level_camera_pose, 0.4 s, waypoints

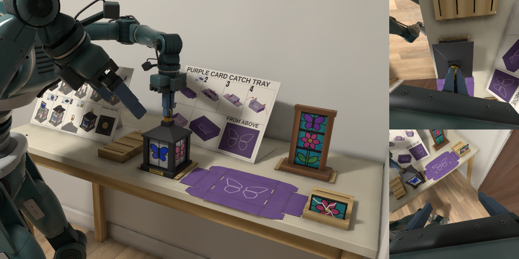R -121 186 631, 50 77 40, 62 1 -79, 110. L -67 359 1119, 0 100 0, 71 0 71, 4. Base. Camera 1352, 2 35 94, 100 -5 0
R470547408550577540562501421110 L483590530500600500571500571004 B500500500

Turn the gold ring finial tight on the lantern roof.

R470547408550577540562501422110 L483590530500600500570500571019
